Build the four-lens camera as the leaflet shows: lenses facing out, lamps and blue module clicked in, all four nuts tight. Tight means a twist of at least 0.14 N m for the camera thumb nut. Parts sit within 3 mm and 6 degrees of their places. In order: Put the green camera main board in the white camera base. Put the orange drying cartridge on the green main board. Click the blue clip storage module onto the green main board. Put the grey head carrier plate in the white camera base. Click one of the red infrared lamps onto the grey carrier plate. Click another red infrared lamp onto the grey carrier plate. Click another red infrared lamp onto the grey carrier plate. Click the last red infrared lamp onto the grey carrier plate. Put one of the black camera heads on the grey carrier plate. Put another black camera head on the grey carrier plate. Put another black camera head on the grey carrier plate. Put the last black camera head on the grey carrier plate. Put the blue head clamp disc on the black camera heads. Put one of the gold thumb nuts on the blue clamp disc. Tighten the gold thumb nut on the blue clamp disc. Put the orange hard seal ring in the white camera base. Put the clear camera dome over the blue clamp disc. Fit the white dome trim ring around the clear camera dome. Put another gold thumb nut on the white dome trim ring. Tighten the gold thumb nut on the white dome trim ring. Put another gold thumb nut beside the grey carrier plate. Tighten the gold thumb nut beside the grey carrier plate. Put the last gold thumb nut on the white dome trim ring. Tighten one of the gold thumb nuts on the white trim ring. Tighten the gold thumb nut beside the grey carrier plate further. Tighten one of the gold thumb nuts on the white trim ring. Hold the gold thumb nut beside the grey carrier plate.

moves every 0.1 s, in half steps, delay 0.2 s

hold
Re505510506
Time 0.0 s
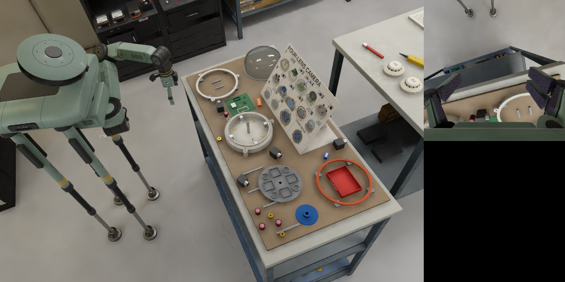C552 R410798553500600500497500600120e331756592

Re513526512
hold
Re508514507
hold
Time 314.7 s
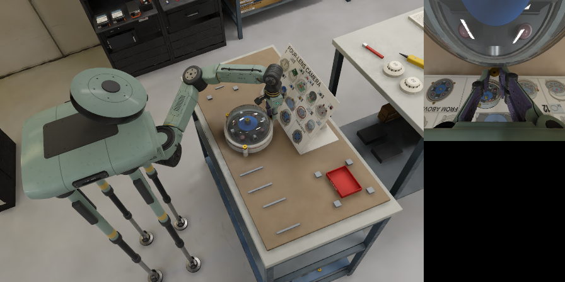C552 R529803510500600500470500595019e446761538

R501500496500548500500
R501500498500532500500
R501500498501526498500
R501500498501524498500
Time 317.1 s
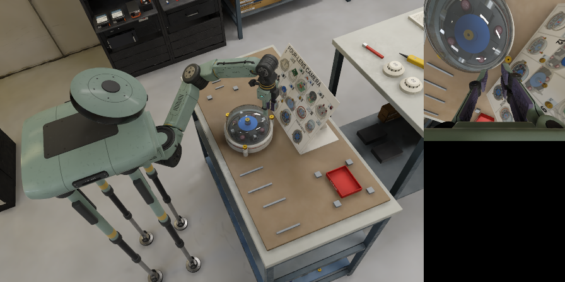C552 R521780498501600500565499576027e447755534

R435510424499570502500e502514507
R438518427499568502500e498508506
R438536429499568502500e494504505
R441552434499562502503e502518507
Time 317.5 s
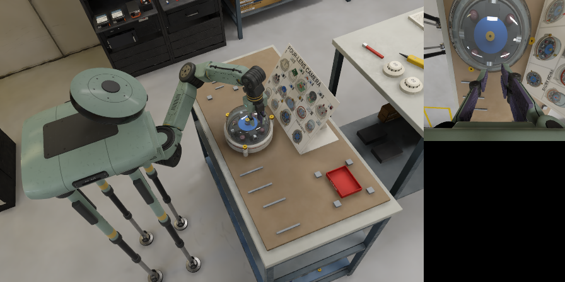C552 R506780480501600501595499530027e444754535

R454568451497548503500e511538512
R470574468497534503500e511544514
R485562487498518501500e502536513
R496542501e489512509
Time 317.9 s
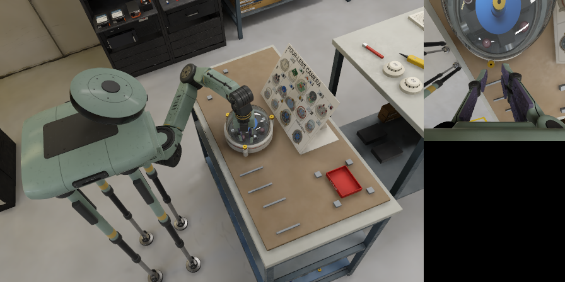C552 R495791468500600501599500489030e445760537

R501522504e488498505
hold
hold
hold
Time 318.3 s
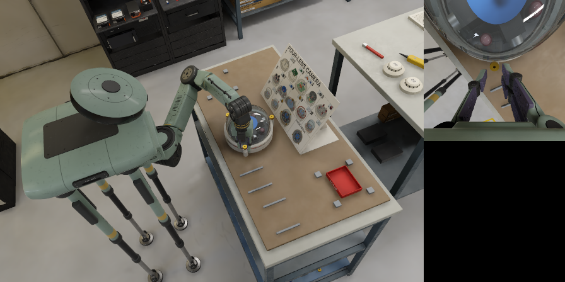C552 R494799468500600500599500484030e443761539

hold
hold
R500502500
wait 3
R499506502
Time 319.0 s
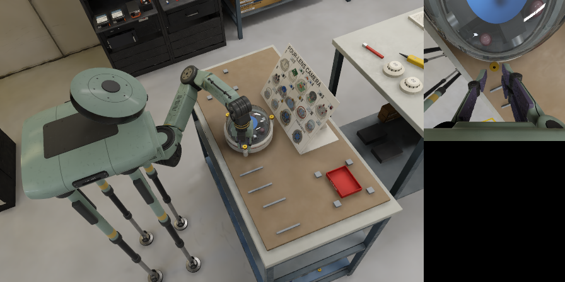C552 R494799468500600500599500484030e443762539

R501514504
R501520504
R499520502
hold
R500504500
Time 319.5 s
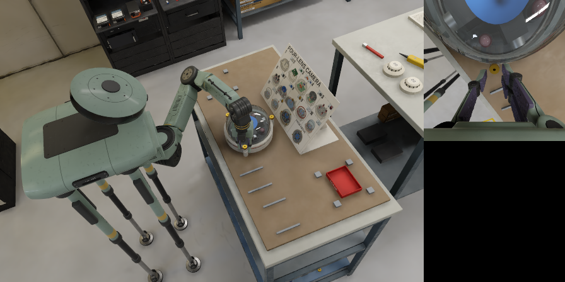C552 R494802468500600500599500484030e443763539

hold
hold
R500500500500500500479
hold
hold
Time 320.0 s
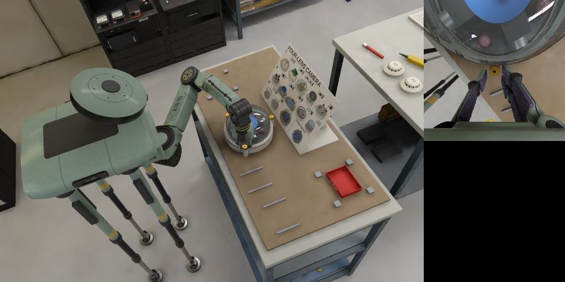C552 R494803468500600500599500484030e443764540

R502498501
hold
R500498500
hold
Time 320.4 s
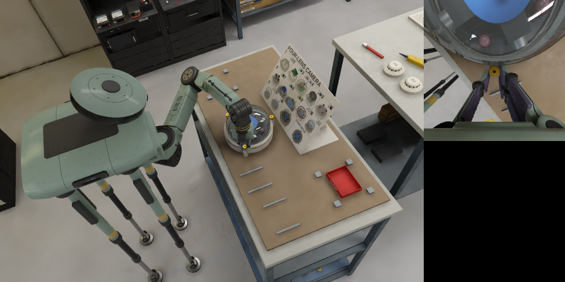C552 R494803468500600500599500484018e443764540

hold
hold
hold
hold
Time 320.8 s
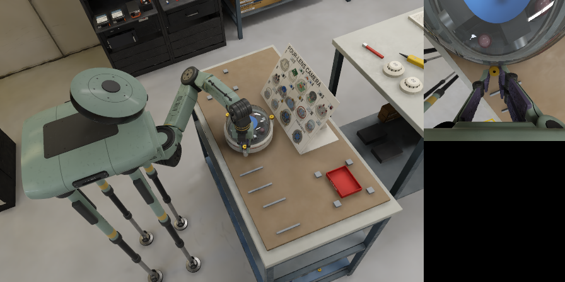C552 R494803468500600500599500484018e443764540

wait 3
R498496499500526500500e502502499
R496496501500552500500e494490498
R496496501500562500500e498498499
R496496501500562500500e496494499
R498496501500564500500e496494499
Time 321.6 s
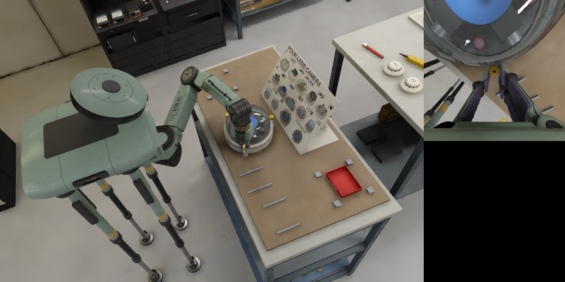C552 R494803468500600500592500462018e443764540

R498496501500560500500
R500500500500500500500
hold
hold
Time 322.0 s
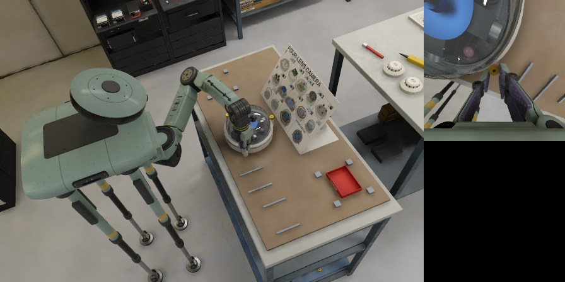C552 R493803468499600499574500432018e442764540

hold
hold
R501500502500500500500
R501500502502510499500
R503498505502520499500
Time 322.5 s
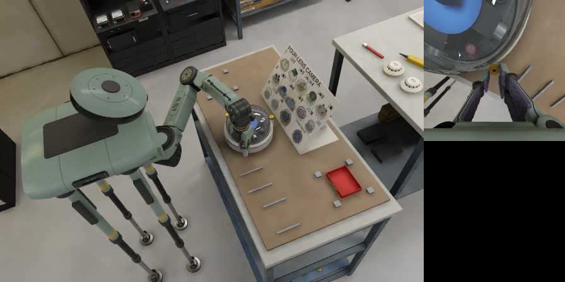C552 R493803468499600499578500437018e442764540

R503498505502516499500
hold
hold
R503498503501508498500e488480498
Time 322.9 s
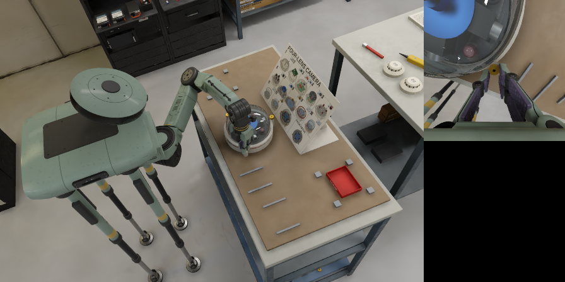C552 R493803468499600500571500430018e443765540

R503498503501514498500e483468495
hold
R505498504502504499500
hold
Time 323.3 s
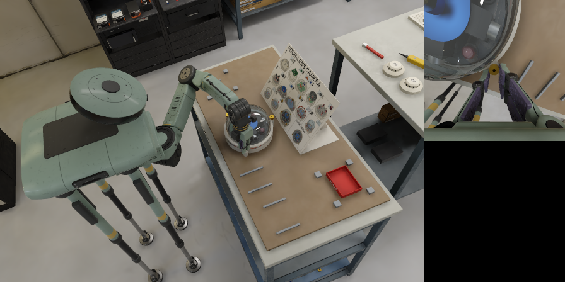C552 R493803468499600500567500426018e441762540

hold
R500500500500500500500
hold
hold
hold
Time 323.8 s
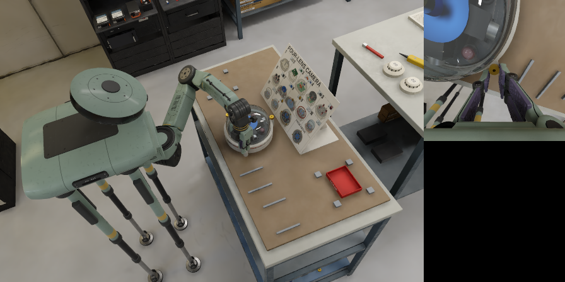C552 R493803468499600500566500425018e441762540

R500500500500500500510
R500500500500500500509
hold
hold
R500492500
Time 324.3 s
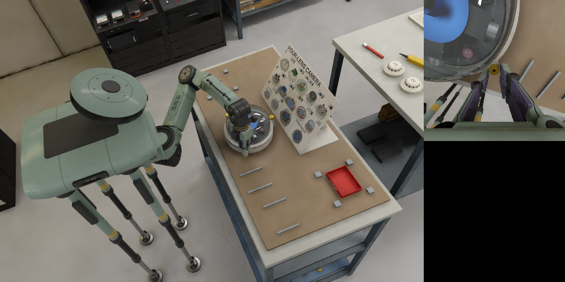C552 R493803468499600500566500425027e441762540

R503472497502498499500
R501448498502492499500e495466488
R493428508501476498500e476454489
R486422525500458500500e458452494
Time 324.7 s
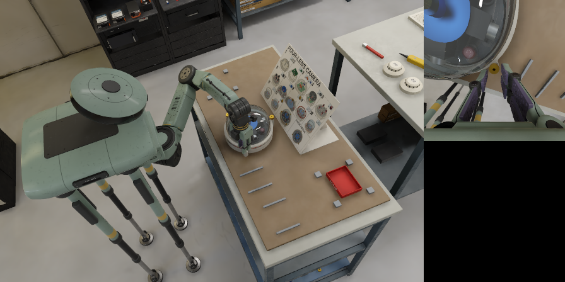C552 R493799468500600500567500426027e441758538

R482430540500442500500e442452497
R481444551500432500500e429458500
R479460554500430500500e427466499
R479474554499432502500e430472498
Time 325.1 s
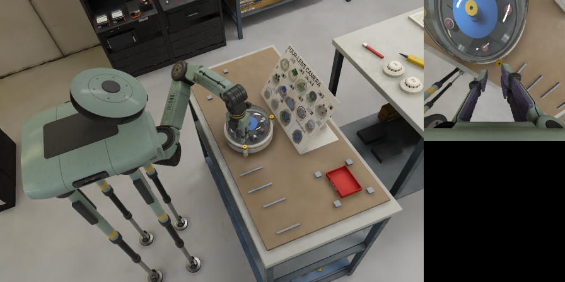C552 R490784474501600500588500452027e429749538

R481482555500432500500e439486500
R481490555500430500500e452506508
R481496555500430500500e459516513
R482498553500432500500e463518512
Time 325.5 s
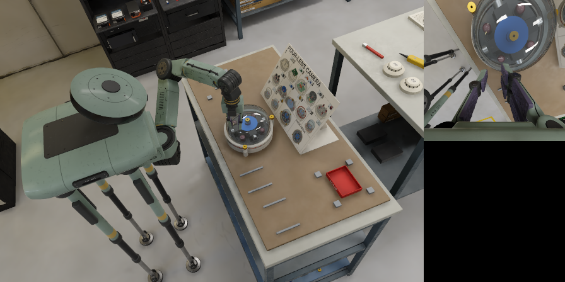C552 R486779484500600500600500494027e419745538

R479498554500430500500e462516509
R479500554500430500500e457508504
R479502554502432501500e460508502
R480506552501432502500e463512504
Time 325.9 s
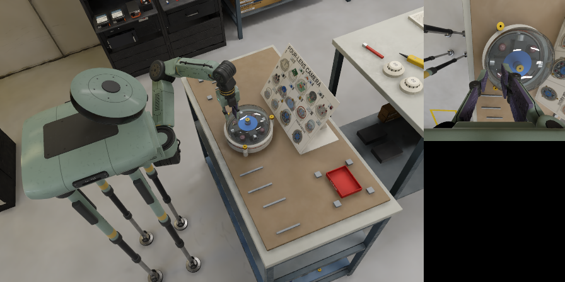C552 R482778496501600500589499545027e410749540

R481514555500430500500e456512501
R481526555500430500500e453516503
R479542554500432500500e452516500
R482556551500434500503e449512497
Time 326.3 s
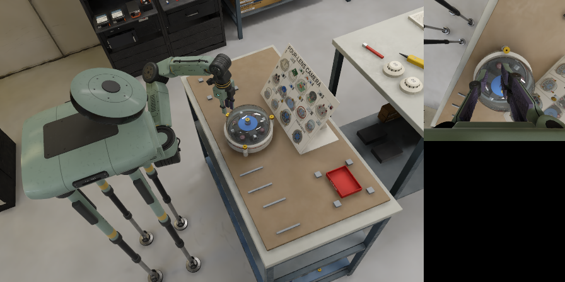C552 R478780507500600500556500583027e401751541

R487566542500446500500e456510495
R491566529500460500500e469514499
R498554512500478500500
R504534499
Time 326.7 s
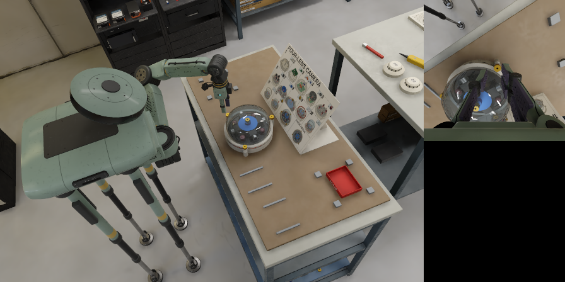C552 R475791518500600500513500599030e390754541

R503516497
hold
hold
R502504499
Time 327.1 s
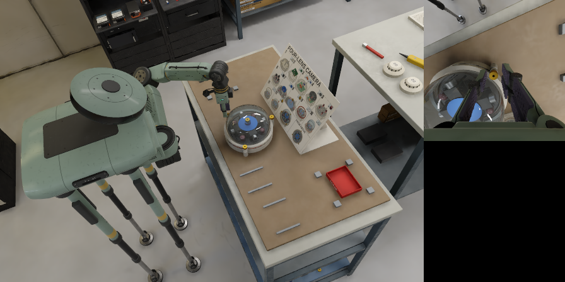C552 R475799519500600500503500600030e389757541

R507512496502502501500
R505518497
R502520499
hold
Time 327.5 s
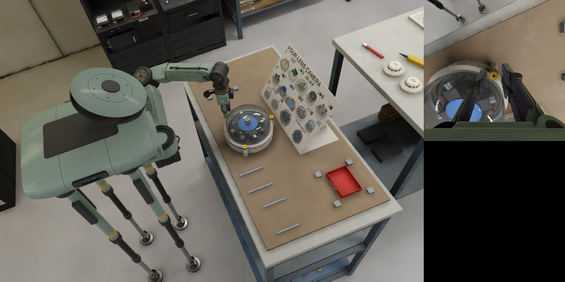C552 R476801519500600501504499600030e390757542

R500504500
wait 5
R500502500
hold
hold
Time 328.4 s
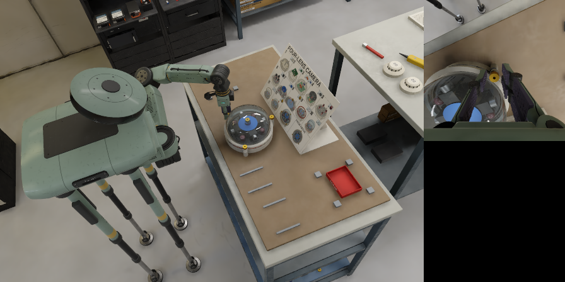C552 R476803519500600501504499600030e390759542

hold
R500498500500500500479
hold
hold
hold
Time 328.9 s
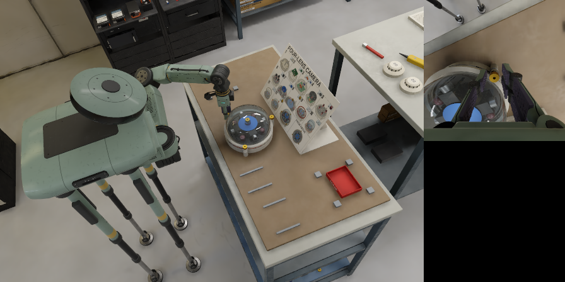C552 R476803519500600501504499600029e390759542

hold
hold
hold
R499500502498526499500
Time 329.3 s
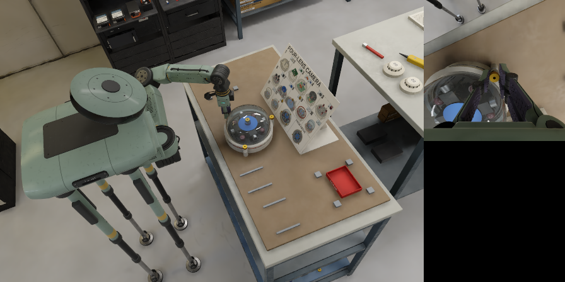C552 R476803519500600501504499600019e390759542

R501502502498552499500e503528511
R501502502498562499500
R501500502500562500500e503512505
R501500502500564500500e498498499
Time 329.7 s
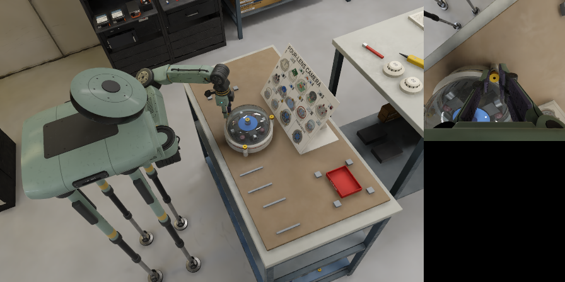C552 R476803519500600500528500596018e391762543

R501500502500560500500
R502500501500538500500e505508504
hold
R500500500
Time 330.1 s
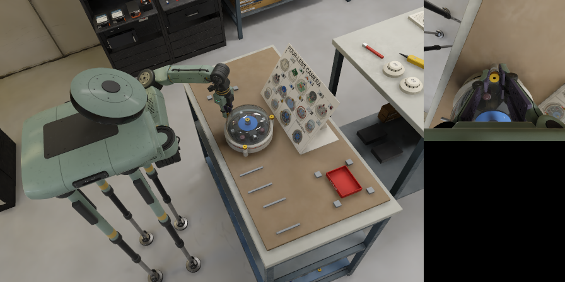C552 R476803520500600500567500574018e392764545

hold
R500500500500500500510
R500500500500500500508
hold
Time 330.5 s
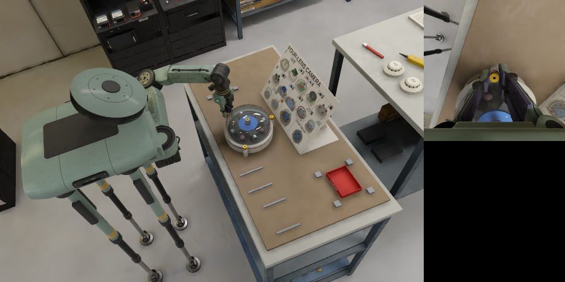C552 R476803520500600500567500574018e392764544

hold
R500502500500494500500
R499500498500462500500
R497500495500426500500e486462483
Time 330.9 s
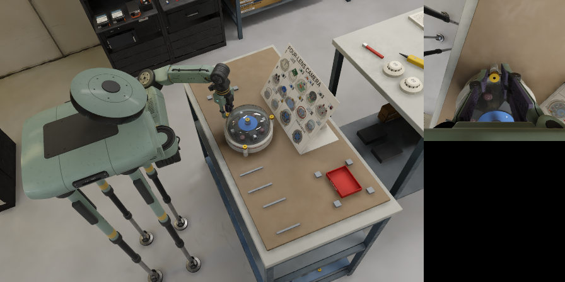C552 R476803520500600500566500575026e392764544

R497500495500408500500
R497500495500412500500e484452476
R501500498500444500500
R500500500500478500483
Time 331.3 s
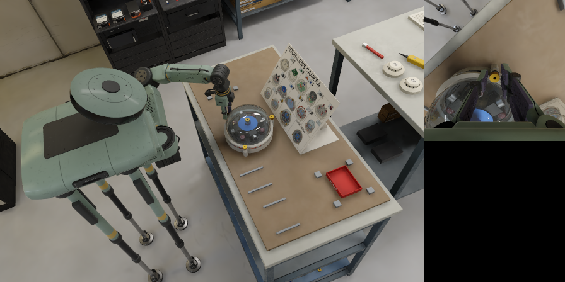C552 R475803519500600500521500598026e389758542

R500500500
hold
hold
hold
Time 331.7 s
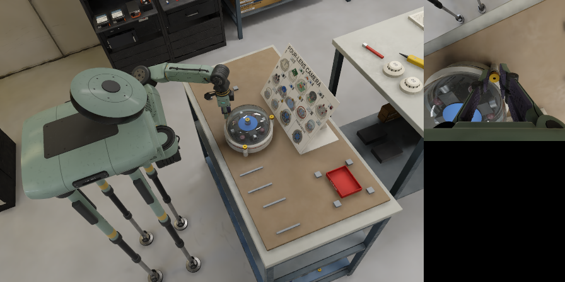C552 R475803519500600500504500600019e388754540

hold
hold
hold
R499498502500526500500
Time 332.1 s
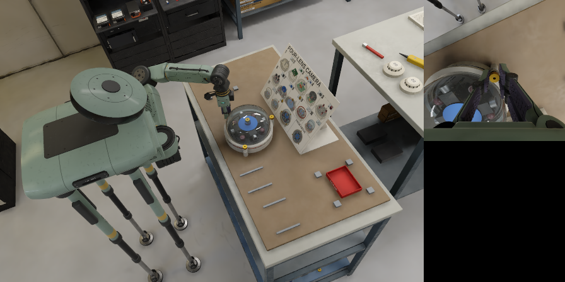C552 R475803519500600500504500600019e388754540

R501498502500552500500e508528515
R501498502500564500500
R501498502500564500500e511530514
R501498502500564500500
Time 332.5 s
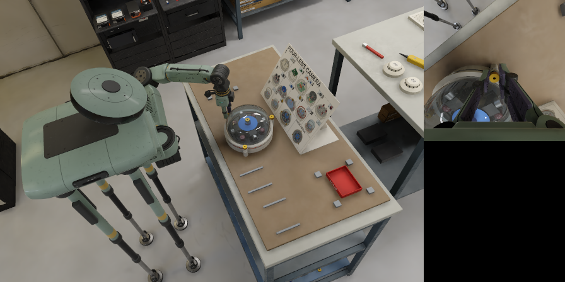C552 R476803519500600500528500596019e389757541

R501498502500558500500
R502498501500538500500
hold
R500498500
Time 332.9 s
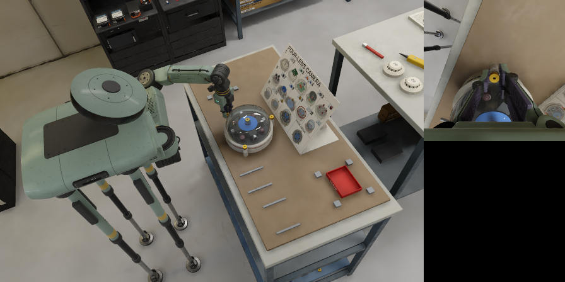C552 R476803520500600500565500576019e391764544

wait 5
R500496500
hold
hold
R500496500500500500510
R500496500500500500507
hold
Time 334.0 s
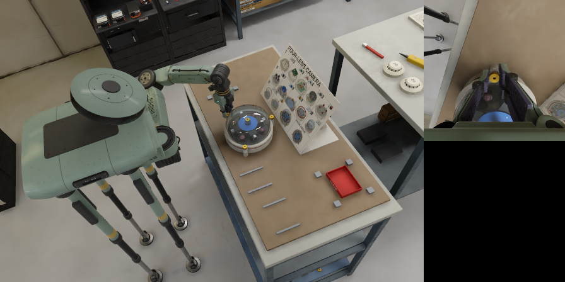C552 R476803520500600500567500574019e392765545

hold
R499502498498480499500e496484493
R499502496498442499500
R497500495500414500500e484452478
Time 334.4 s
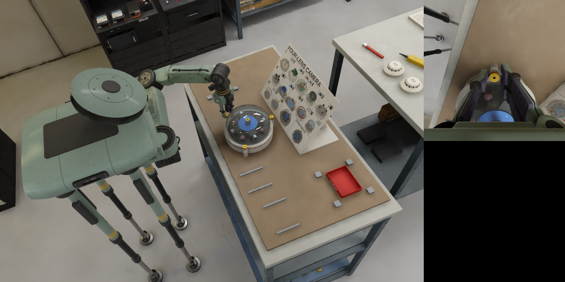C552 R476803520500600500564500577026e392764544

R497500495500406500500
R499498498500428500500
R498500499500462500500
R500500500500490500484
